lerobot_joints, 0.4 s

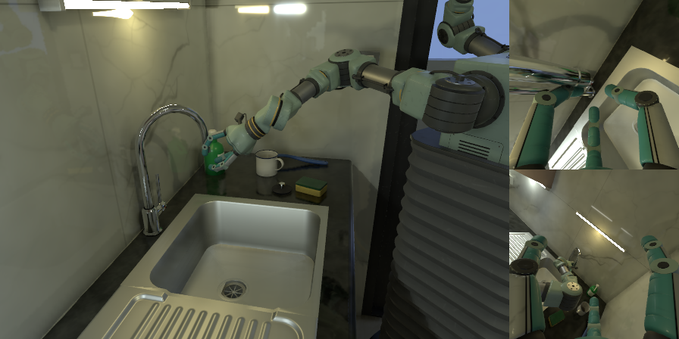R joints 104 17 -27 119 -125 87 -74, 331 61 1542, 31 95 -7, 95 -31 4, 142, tips 0 -82 147, 71 41 147, -71 41 147. L joints 97 -12 109 115 131 62 139, 512 563 1040, 56 56 -61, 40 -83 -39, 37, tips 0 27 147, 23 -13 147, -23 -13 146. Torso joints 417. Camera -372 955 1434, 78 -47 -41, -52 -85 -2
{"right_j1.pos": 104.4, "right_j2.pos": 16.7, "right_j3.pos": -27.4, "right_j4.pos": 118.8, "right_j5.pos": -124.6, "right_j6.pos": 87.1, "right_j7.pos": -73.8, "right_grip.pos": 100, "right_thumb_x.pos": 0.0, "right_thumb_y.pos": -81.8, "right_thumb_z.pos": 146.7, "right_index_x.pos": 70.7, "right_index_y.pos": 40.8, "right_index_z.pos": 146.7, "right_middle_x.pos": -70.7, "right_middle_y.pos": 40.8, "right_middle_z.pos": 146.7, "left_j1.pos": 96.7, "left_j2.pos": -12.3, "left_j3.pos": 108.5, "left_j4.pos": 115.4, "left_j5.pos": 130.8, "left_j6.pos": 62.4, "left_j7.pos": 138.6, "left_grip.pos": 26, "left_thumb_x.pos": 0.0, "left_thumb_y.pos": 27.0, "left_thumb_z.pos": 146.6, "left_index_x.pos": 23.1, "left_index_y.pos": -13.0, "left_index_z.pos": 147.1, "left_middle_x.pos": -22.7, "left_middle_y.pos": -13.3, "left_middle_z.pos": 146.4, "t1.pos": 417.2}

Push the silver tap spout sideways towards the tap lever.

{"right_j1.pos": 104.4, "right_j2.pos": 16.7, "right_j3.pos": -27.4, "right_j4.pos": 118.8, "right_j5.pos": -124.6, "right_j6.pos": 87.1, "right_j7.pos": -73.8, "right_grip.pos": 100, "right_thumb_x.pos": 0.0, "right_thumb_y.pos": -81.8, "right_thumb_z.pos": 146.7, "right_index_x.pos": 70.7, "right_index_y.pos": 40.8, "right_index_z.pos": 146.8, "right_middle_x.pos": -70.7, "right_middle_y.pos": 40.8, "right_middle_z.pos": 146.8, "left_j1.pos": 96.8, "left_j2.pos": -14.5, "left_j3.pos": 109.5, "left_j4.pos": 110.3, "left_j5.pos": 132.3, "left_j6.pos": 50.0, "left_j7.pos": 149.4, "left_grip.pos": 26, "left_thumb_x.pos": 0.0, "left_thumb_y.pos": 26.9, "left_thumb_z.pos": 146.5, "left_index_x.pos": 23.1, "left_index_y.pos": -11.9, "left_index_z.pos": 146.1, "left_middle_x.pos": -22.9, "left_middle_y.pos": -13.6, "left_middle_z.pos": 146.5, "t1.pos": 417.2}
